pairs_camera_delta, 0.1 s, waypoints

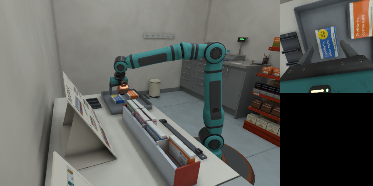R -155 -2 1177, -17 79 59, 91 -11 41, 88. Base. Camera 455, 3 -94 -33

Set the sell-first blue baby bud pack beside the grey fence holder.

position x=+3 y=+25 z=+7 | base forward=+0 left=+1 turn_left=+0.0
